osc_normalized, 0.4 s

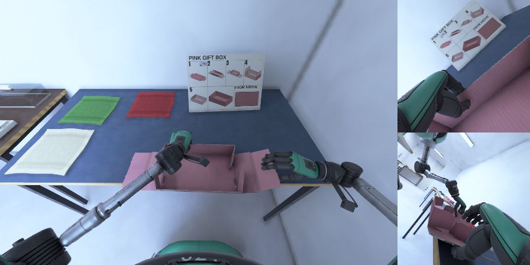R 363 -257 80, 17 72 -67, 16 65 74, 67, tips 15 5 124, 21 87 125, 4 87 126, -13 88 121, -27 88 109. L 499 45 54, 34 -5 -94, -92 16 -34, 0, tips 15 -36 124, 22 -51 126, 4 -49 123, -13 -47 121, -27 -49 109. Base. Head 0 44. Camera 111 0 574, 67 0 -74, 0 -100 0

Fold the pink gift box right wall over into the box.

[0.090, 0.028, 0.081, 0.000, 0.000, 0.000, -0.33, 0.005, -0.001, 0.006, 0.000, 0.000, 0.000, 0.000, 0.000, 0.000, 0.000, 0.000, 0.000, 0.000, 0.000, 0.000, 0.000, 0.000, 0.000, 0.000, 0.000, 0.000, 1.00, 0.000, 0.000, 0.000, 0.000, 0.000, 0.000, -0.001, 0.006, 0.000, 0.000, 0.000, 0.000, 0.000, 0.000, 0.000, 0.000, 0.000, 0.000, 0.000, 0.000]
